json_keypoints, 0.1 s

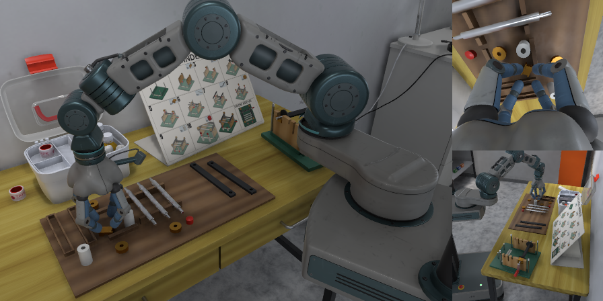R 595 227 55, 0 0 -100, -18 98 0, 32, tips 0 -25 158, 26 0 157, 0 25 157, -26 0 158. Base. Camera 32 637 624, 44 -73 -52, -86 -52 0
{"arm": {"points": [595.0, 226.6, 175.5, 599.5, 201.4, 55.4, 590.1, 252.2, 55.5], "thumb": [0.0, -25.5, 157.7], "index": [25.7, 0.0, 157.4], "middle": [0.0, 25.1, 157.3], "ring": [-25.6, 0.0, 157.9]}, "base": [0.0, 0.0, 0.000]}

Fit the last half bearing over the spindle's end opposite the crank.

{"arm": {"points": [594.3, 227.7, 175.7, 600.3, 202.0, 55.8, 588.9, 252.7, 55.6], "thumb": [0.0, -26.1, 157.0], "index": [25.0, 0.0, 157.6], "middle": [0.0, 24.9, 156.9], "ring": [-25.5, 0.0, 157.9]}, "base": [-0.1, 0.0, 0.000]}
